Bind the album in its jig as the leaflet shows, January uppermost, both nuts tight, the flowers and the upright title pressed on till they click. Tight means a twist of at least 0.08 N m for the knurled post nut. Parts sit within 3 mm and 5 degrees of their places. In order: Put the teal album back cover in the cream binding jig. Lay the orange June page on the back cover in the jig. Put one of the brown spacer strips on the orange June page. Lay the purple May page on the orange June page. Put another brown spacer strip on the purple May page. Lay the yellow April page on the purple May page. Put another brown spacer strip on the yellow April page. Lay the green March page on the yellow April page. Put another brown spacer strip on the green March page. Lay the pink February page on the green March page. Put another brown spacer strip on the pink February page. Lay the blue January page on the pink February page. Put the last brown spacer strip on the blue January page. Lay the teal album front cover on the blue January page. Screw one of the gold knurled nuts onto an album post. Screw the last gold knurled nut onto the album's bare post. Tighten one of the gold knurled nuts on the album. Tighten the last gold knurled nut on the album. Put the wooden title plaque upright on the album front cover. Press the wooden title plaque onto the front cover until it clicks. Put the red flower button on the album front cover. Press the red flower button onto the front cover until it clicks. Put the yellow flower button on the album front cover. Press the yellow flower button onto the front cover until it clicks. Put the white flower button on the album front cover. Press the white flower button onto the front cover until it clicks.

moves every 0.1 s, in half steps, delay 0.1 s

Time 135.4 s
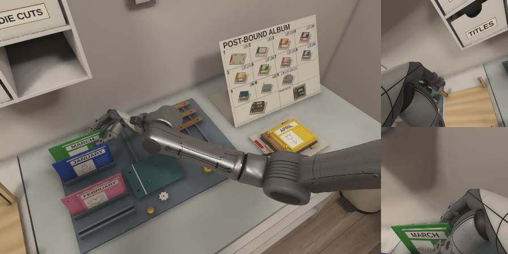C548 R432652376424553463451489586015t516535634i525566635m506566635r489567631e560632330 L404578282500600500581500441103t509510633i525388635m507387635r489387631e430553180

Rt501504500i500495500m500495500r500496500
Rt501504500i500495500m500495500r500496500
Rt501504500i500494500m500495500r500496500
Rt501504500i500499500m500497500r500496500
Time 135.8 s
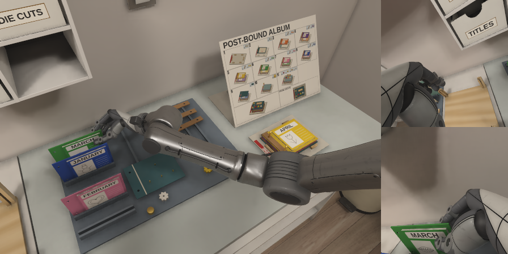C548 R432652376424553463451489586005t517540634i525561636m506560636r489562631e560632330 L404578282500600500581500441103t509510633i525388635m507387635r489387631e430553180

Rt501508497i499495497m500497498r500494500
Rt503524490i497486494m500493496r500494500
Rt505537480i496478489m499489493r500495498
Rt505539477i495476488m499488493r500492497
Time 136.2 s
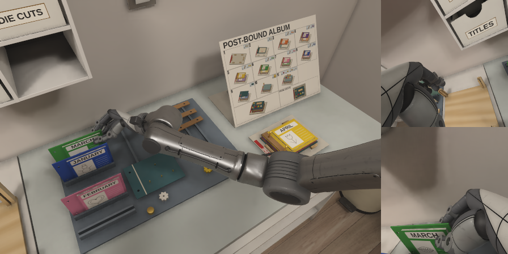C548 R432652376424553463451489586001t517542634i525560635m507559635r489558632e560632330 L404578282500600500581500441103t509510633i525388635m507387635r489387631e430553180

R504492500t505539478m499487493
R508486502t505538479i497476488r500493497
R510478503t505538479m499488494r500492496
R512472505t505539478i495477489
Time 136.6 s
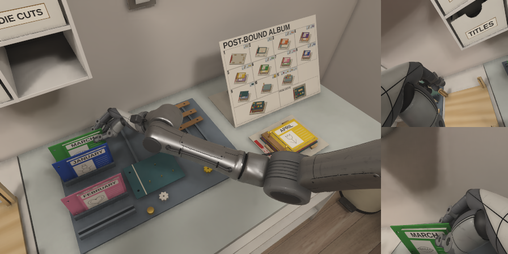C548 R433650377424553463451489586000t517542634i525559635m507559635r489558632e561632330 L404578282500600500581500441103t509510633i525388635m507387635r489387631e430553180

R516464507t505539478r500493497e513496521
R521462511t505539478e518496527
R529458516t505539478i495476488e521496525
R537454520t505539478e526494527
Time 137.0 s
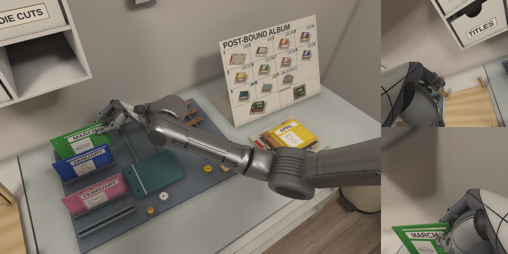C548 R436643378424553463451489586000t517543634i525559635m506558635r489557631e564632333 L404578282500600500581500441103t509510633i525388635m507387635r489387631e430553180

R543450524t504539478e532494530
R547448525t504539478e534494532
R547448525t504538478e532492534
R543452524t504538478e530490532
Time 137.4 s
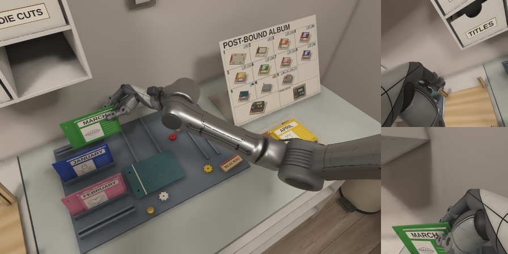C548 R445632384423553463451489587000t517543634i525559635m506558635r489557631e571631338 L404578282500600500581500441103t509510633i525388635m507387635r489387631e430553180

R533464518t504538479e521490525
R523476511t504538479e513492517
R512488503t504538479e505494510
Rt504538479e500496504
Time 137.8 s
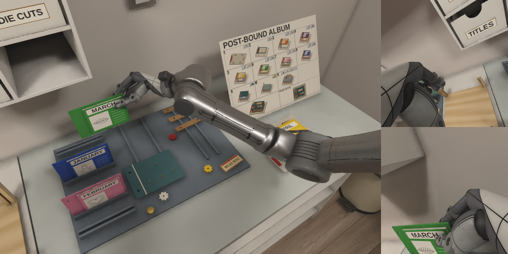C548 R452626387423553463451489586000t517543634i525559635m506558635r489557631e577630343 L404578282500600500581500441103t509510633i525388635m507387635r489387631e430553180

R502498500t504538479
Rt504538479
R504498500t504538479
R516496503498498498500t504538479
R534496508496496496500t503538479r500493497
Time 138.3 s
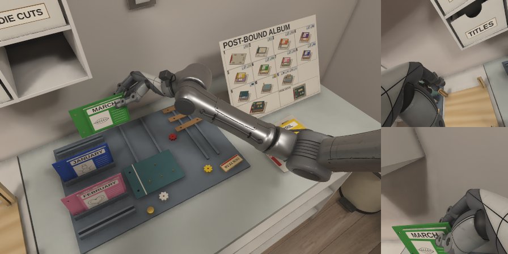C548 R452626387424553463451489586000t517543634i525559635m506558635r489557631e578630344 L404578282500600500581500441103t509510633i525388635m507387635r489387631e430553180

R559496515494492494500t503538479m500489495
R581494522492488492500t503538479
R604496528489484489500t503538479
R618494532487482487500t503538479
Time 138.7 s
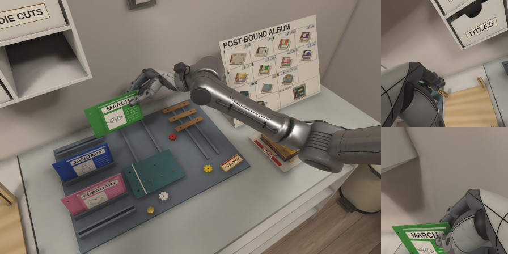C548 R463625390428554457446495584000t517543634i525559635m507558635r488556631e589627350 L404578282500600500581500441103t509510633i525388635m507387635r489387631e430553180

R622494531487482487500t503538479
R622494531487480487500t503538479
R624494533487480485500t503538479
R622494531485482485500t503538479
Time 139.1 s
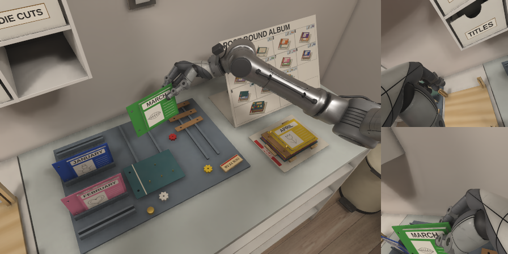C548 R490625397440556443436509576000t517543634i525559635m508558635r488556631e611616361 L404578282500600500581500441103t509510633i525388635m507387635r489387631e430553180

R622496529483484485500t503538479m498489494
R622500525481486483500t503538479
R621506517477492479500t503538479
R619512509470500474500t503538479
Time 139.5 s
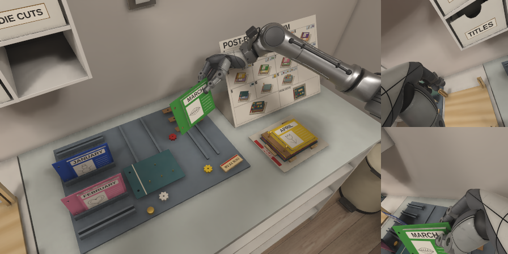C548 R516625402453554430430525567000t517543634i525559636m506558635r488556631e628605366 L404578282500600500581500441103t509510633i525388635m507387635r489387631e430553180

R616518502466506470500t503538479
R616524498462512466500t503538479
R618528493460514466500t502538479
R618528493460514466500t502538479
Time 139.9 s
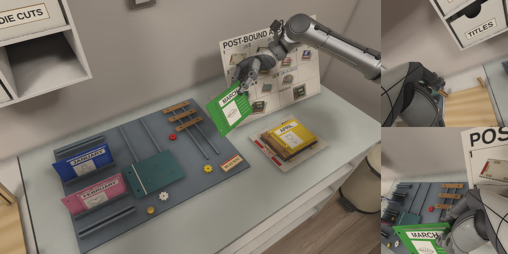C548 R542629403460545420441555560000t517543634i525559636m506558635r488556631e641596365 L404578282500600500581500441103t509510633i525388635m507387635r489387631e430553180

R618528491460514464500t502538479
R618526491460514464500t502538479
R618528491460514464500t502538479
R616528492460514464500t502538479
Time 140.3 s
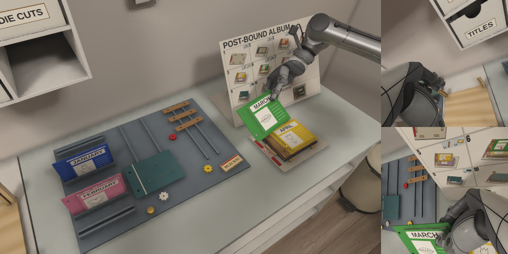C548 R567635401459530413465583544000t517543634i525559636m506558635r488556631e652587363 L404578282500600500581500441103t509510633i525388635m507387635r489387631e430553180

R608526492464512468500t502538479r501493496
R596522493468510472500t502538480
R574516494475508477500t502538480m500490495
R552510493483506485500t502538479r500494497
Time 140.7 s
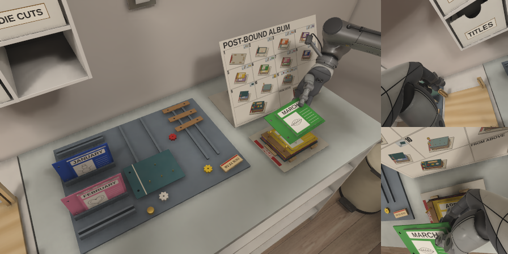C548 R590640400456515412490597522000t517543634i525559636m506558635r489556630e655582362 L404578282500600500581500441103t509510633i525388635m507387635r489387631e430553181

R530506494491502490500t502538479r500495497
R514502497496500494500t502538479
R504498498t501538479
Rt501538479
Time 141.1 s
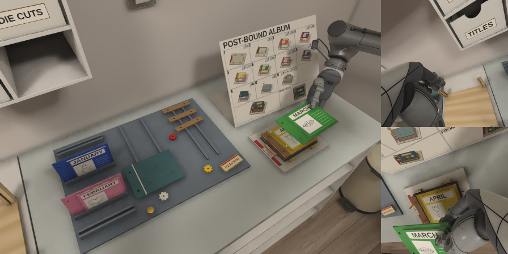C548 R598642400454511412498599513000t517542634i525559635m507558635r489556630e655581363 L404578282500600500581500441103t509510633i525388635m507387635r489387631e430553180

Rt501538479
Rt501538480
Rt501538480
Rt501538479
Rt501538479
R498496496t501538480
Rt501538480
Rt501538480r499495498
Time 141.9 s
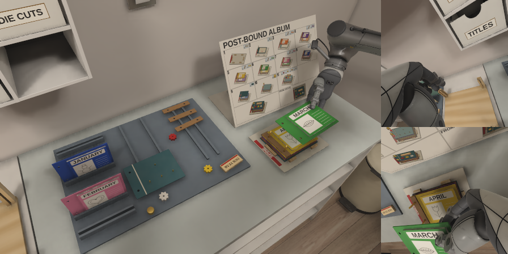C548 R597641400454511412499599513000t517542634i525559636m507558635r489556630e655581363 L404578282500600500581500441103t509510633i525388635m507387635r489387631e430553181

Rt501538480
Rt501538480
R500502498t501538479r501494497
R498508500t501538479
R494516506t501538480
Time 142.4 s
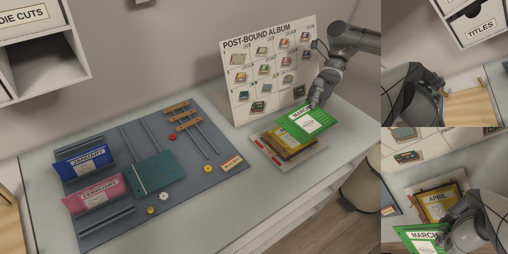C548 R597642400454511412499599513000t517542634i525559635m507558635r489557630e655581363 L404578282500600500581500441103t509510633i525388635m507387635r489387631e430553181

R491526513t501537480
R489534515500502502500t501538480r500495497
R489536515t501538480
R491532513t501538480
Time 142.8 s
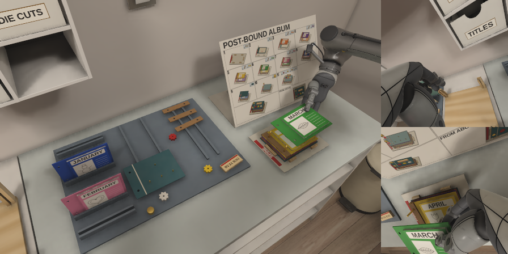C548 R595648403453511412498599513000t517542634i525559635m507558635r489557630e650586365 L404578282500600500581500441103t509510633i525388635m507387635r489387631e430553181

R494526508t501537480
R496518502t501537479r499496498
R498508498t501537479
R500502498t501537480
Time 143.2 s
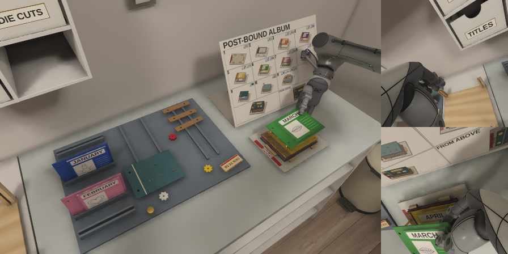C548 R594654405453510412498599513000t517542634i525559635m507558635r489557630e644591367 L404578282500600500581500441103t509510633i525388635m507387635r489387631e430553180

Rt500537480r500495498
Rt500537480
Rt500537480
Rt500537480
Rt500537480
Rt500537480m499489494
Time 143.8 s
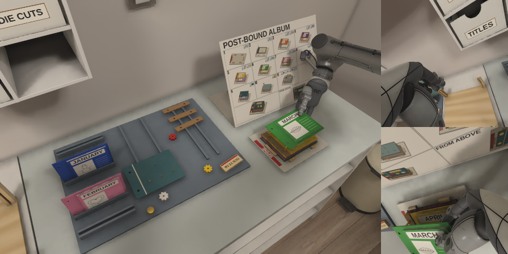C548 R594655405453511412498599513000t517543633i525559635m507558635r488557630e643591367 L404578282500600500581500441103t509510633i525388635m507387635r489387631e430553180

R500500498t500537480
R500502498t500537480
R500502498500500498500t500537480
R502504496t500537480
R502506496t500537480
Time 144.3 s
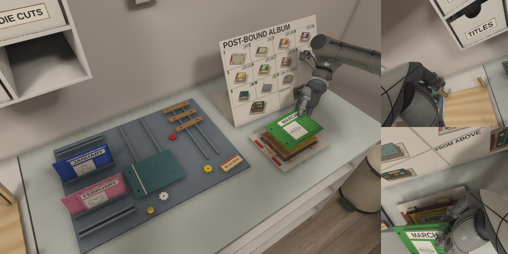C548 R594656406453511412499599513000t517543633i525559635m507558635r488557630e643591367 L404578282500600500581500441103t509510633i525388635m507387635r489387631e430553180

R500506496502500498500t500537480
R500504496t500537480
R500502496502500496500t500537480
R500500498502500496500t500537480
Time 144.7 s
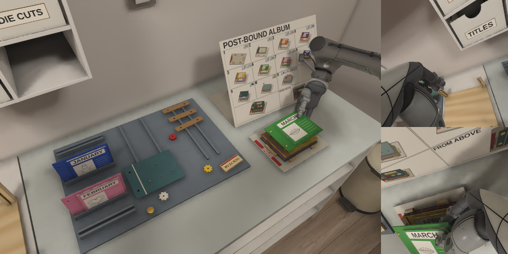C548 R594657405453513412500599514000t517543633i525559635m507558635r488557630e642592367 L404578282500600500581500441103t509510633i525388635m507387635r489387631e430553180

R500498498t500537480
Rt499537480
Rt499537480
Rt499537480
Rt499537480
R500498496502500500500t499537480
R500498496504500498500t499537480
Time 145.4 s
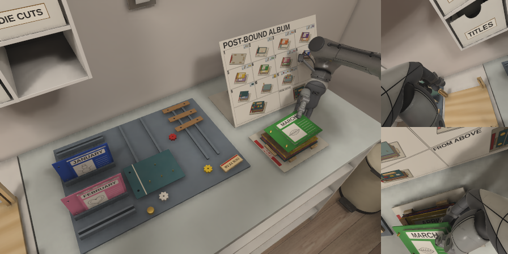C548 R594658405454514412502599515000t517543633i525559635m507558635r488557630e643592367 L404578282500600500581500441103t509510633i525388635m507387635r489387631e430553180

R500498498504500494500t499537480
R500500498504500494500t499537480
R498500496504500494500t499537480
R500498496504500494500t499537480
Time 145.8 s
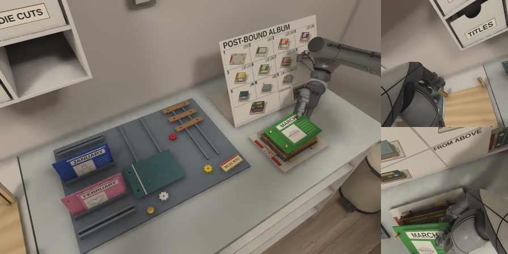C548 R594658405455518413505598517000t517543633i525559635m507558635r488557630e644591366 L404578282500600500581500441103t509510633i525388635m507387635r489387631e430553180

R500498498504500494500t499537480
R500500498504500496500t499537480
R500500496504500496500t499537480
Rt498520492i498487495m499494497r500497499
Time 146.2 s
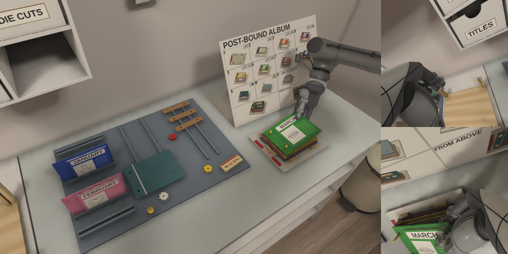C548 R593659405455522413510597520000t517543633i525559635m507558635r488557630e645590366 L404578282500600500581500441103t509510633i525388635m507387635r489387631e430553180

R502498498t500501500i500499500m500500501r500501500
Rt500499500i500501500m500501500
Rr500501500
Rt500501499i500501499m500501499r500501500
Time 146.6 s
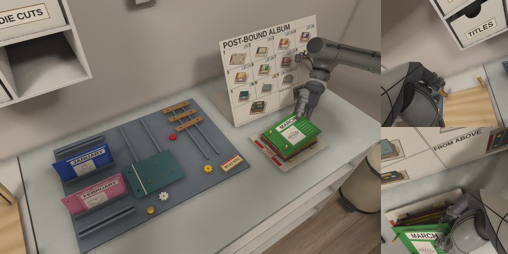C548 R594659405456523413510597521004t517539634i525561636m507559635r488558630e645590366 L404578282500600500581500441103t509510633i525388635m507387635r489387631e430553181

Rt500501499i500501500m500502500r500502500
Rt500497499i500505500m500507500r500505500
Rt499496500m500509500r500506500
Rt499496500m500510501r500505501
Rt500498501m500511503
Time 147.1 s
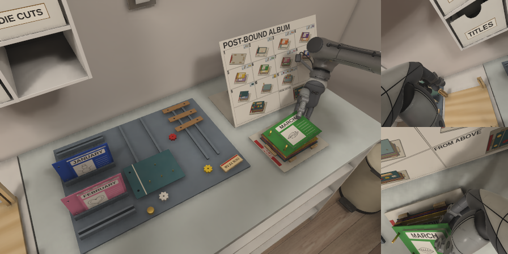C548 R594659405456523413510597521009t516537633i525565635m507560633r488563630e645590366 L404578282500600500581500441103t509510633i525388635m507387635r489387631e430553181

Rm500511504
Rm500511504r500501500
R502502498t500501500m500512504
R506502500
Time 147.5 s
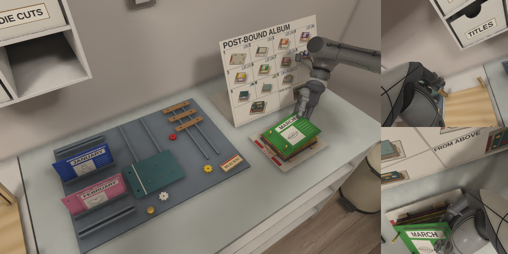C548 R594659405456523414511597521013t516535634i525566635m506562634r488566631e645590366 L404578282500600500581500441103t509510633i525388635m507387635r489387631e430553181

R510502501m500513503
R514502505m500513503
R523502509m500512503
R529500514m500509503
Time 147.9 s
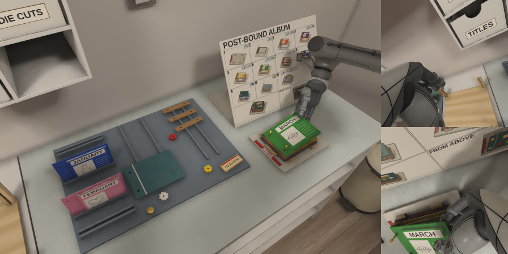C548 R595659407456523413511597521015t516536634i525566636m506567635r488566631e645589367 L404578282500600500581500441103t509510633i525388635m507387635r489387631e430553181

R533494516m500500501
R535488514m500492499
R533478508t499495500i500504500m500496498r500505500
R524464501502498502500t499493500i500507500m500502498r500508500
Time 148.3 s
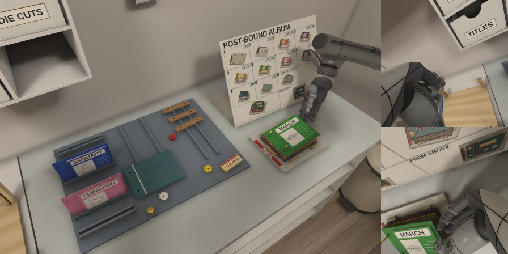C548 R602658410455523413510597520017t516536634i525566636m506572637r488566631e643589368 L404578282500600500581500441103t509510633i525388635m507387635r489387631e430553181

R507456490506492504500m500504499
R483452477512486507500
R456458468519478513500
R432470462523472517500t500499500
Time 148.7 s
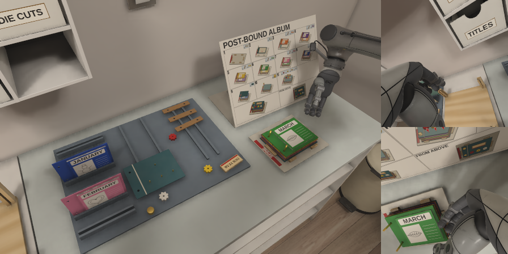C548 R604650409460526412506596526028t515529634i525573636m506573635r488574631e650583366 L404578282500600500581500441103t509510633i525388635m507387635r489387631e430553180

R418478458527466519500
R410482459531464520500
R405484457531464524500
R407486455531462524500
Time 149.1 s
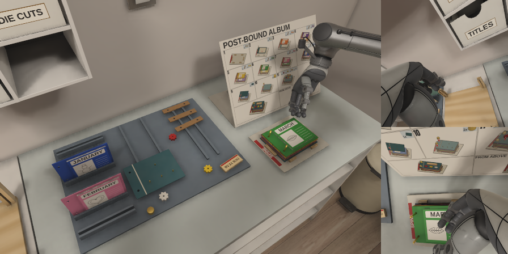C548 R587646401478541411485588544029t515528634i525573636m506573635r488574631e654581364 L404578282500600500581500441103t509510633i525388635m507387635r489387631e430553181

R407486455533462522500
R407486455533464522500
R407486457531464522500
R408490463533466520500
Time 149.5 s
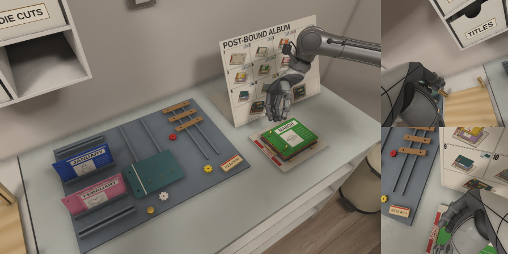C548 R568644392495559420457571555029t515528634i525573636m506573635r488574631e652585364 L404578282500600500581500441103t509510633i525388635m507387635r489387631e430553181

R407498477535474518500
R408506497539484512500
R407516519542494506500
R408526541546504503500
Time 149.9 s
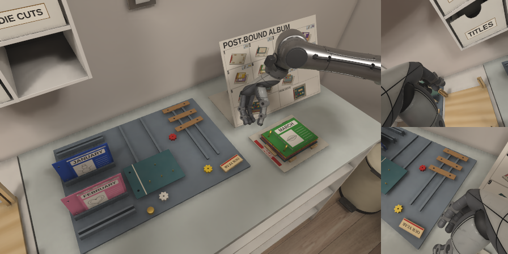C548 R548644388502578438438550561029t515528634i525573636m506573635r488574631e644591366 L404578282500600500581500441103t509510633i525388635m507387635r489387631e430553181

R407534555550510501500e418562505
R407538561552514499500
R411538559550514499500
R419534553544514498500
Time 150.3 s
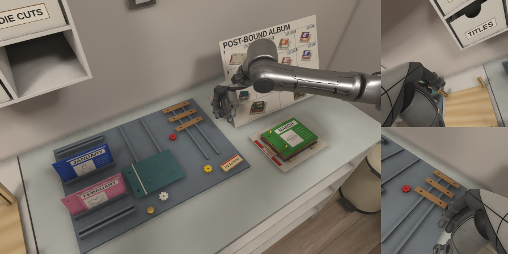C548 R527652401500595469441525577029t515528634i525573636m506574635r488574631e627603368 L404578282500600500581500441103t509510633i525388635m507387635r489387631e430553181

R434528544538512498500
R452522533530508500500
R469514520520506501500
R486508509510504499500
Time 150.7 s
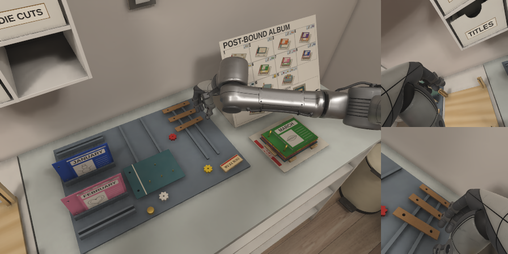C548 R513659412500600495448504585029t515528634i525573636m506574635r488574631e612611366 L404578282500600500581500441103t509510633i525388635m507387635r489387631e430553181

R496502504506502500500
R500500502
hold
hold
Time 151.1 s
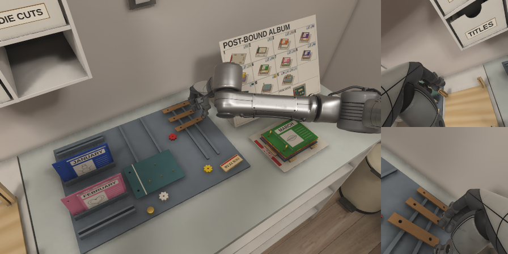C548 R510660414500600500449500586029t515528634i525573636m506574635r488574631e609613365 L404578282500600500581500441103t509510633i525388635m507387635r489387631e430553180

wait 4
R502498500
hold
hold
R502498498
hold
R502502498500498500500
R502504500
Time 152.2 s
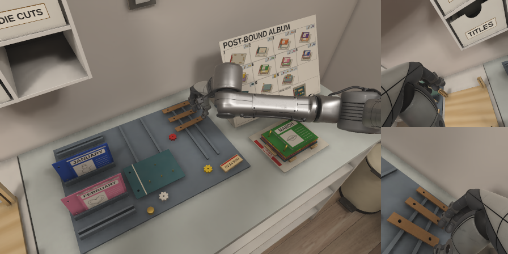C548 R511660414500600500449500586029t515528634i525573636m506574635r488574631e609613365 L404578282500600500581500441103t509510633i525388635m507387635r489387631e430553180

R502510500500496502500
R500514500500496502500
R500516500500496500500
R500518500
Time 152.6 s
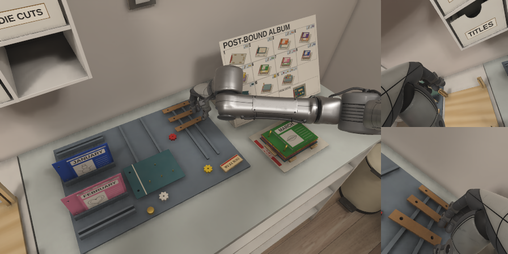C548 R511663414500600500447500585029t515528634i525573636m506574635r488574631e610613365 L404578282500600500581500441103t509510633i525388635m507387635r489387631e430553180

R500518498
R502518498
R502514500
R502510500
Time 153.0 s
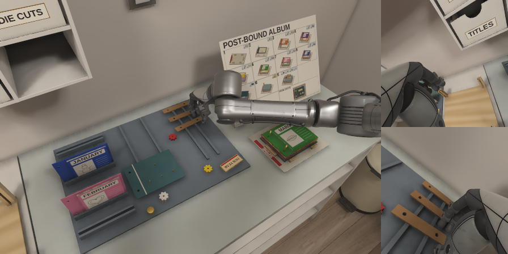C548 R510667414500600500446500584029t515528634i525573636m506574635r488574631e609615364 L404578282500600500581500441103t509510633i525388635m507387635r489387631e430553180

R502506498
R502504498
hold
hold
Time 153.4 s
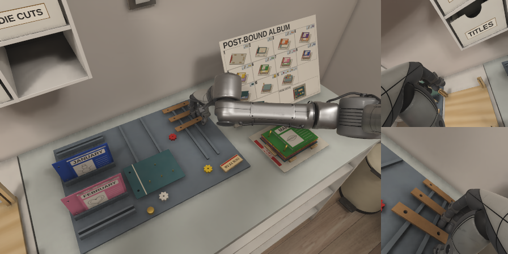C548 R510669414500600500446500584029t515528634i525573636m506574635r488574631e609616363 L404578282500600500581500441103t509510633i525388635m507387635r489387631e430553180

Rt501503500i500496500m500496500r500496500
Rt501505500i500494500m500495500r500495500
Rm500495500r500495500
Rt501504500i500494500m500495500r500495500
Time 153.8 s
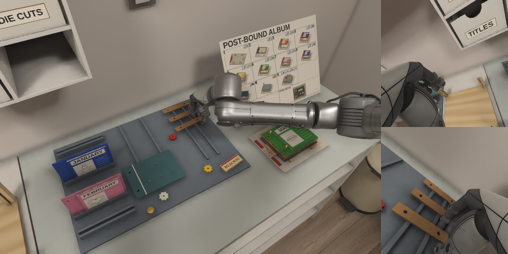C548 R511669414500600500446500584022t515531634i525569636m506569635r488570631e609616363 L404578282500600500581500441103t509510633i525388635m507387635r489387631e430553180

Rt501504500i500494500m500495500r500495500
Rt501505500i500494500m500495500r500495500
Rt500502499i499497499m500499499r500494500
Rt501507498i499496498m500499499r500495500
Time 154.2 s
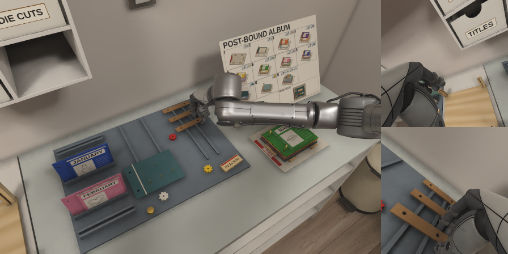C548 R510669414500600500446500584017t515532635i526564636m506565636r488564631e609615363 L404578282500600500581500441103t509510633i525388635m507387635r489387631e430553180

Rt501509498i499496498
Rt501509498m500498499r500498500
R500498500t501509498
R500496500t501508498i499495499m500497499
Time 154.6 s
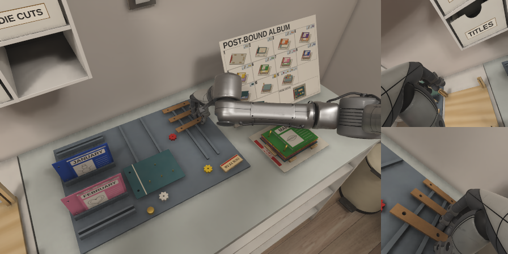C548 R511669414500600500446500584016t516533634i525565636m506566635r488559631e609615363 L404578282500600500581500441103t509510633i525388635m507387635r489387631e430553180

R500490498
R502482498
R502474498
R502468500
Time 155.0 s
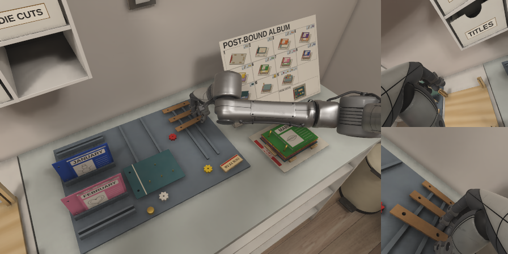C548 R510667414500600500446500584016t516533634i525565636m506566635r488559631e609615363 L404578282500600500581500441103t509510633i525388635m507387635r489387631e430553180

R502466500
R502474498e499484512
R500482498e497488510
hold
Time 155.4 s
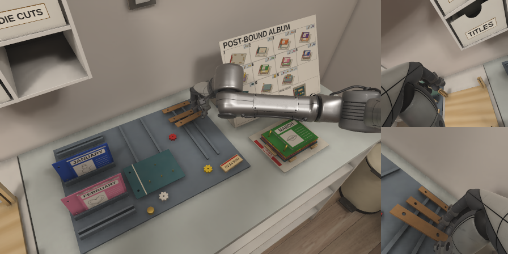C548 R511661414500600500446500584016t516533634i525565636m506566635r488559631e610612365 L404578282500600500581500441103t509510633i525388635m507387635r489387631e430553180

hold
hold
R508490494494496498500
R513480487488492497500
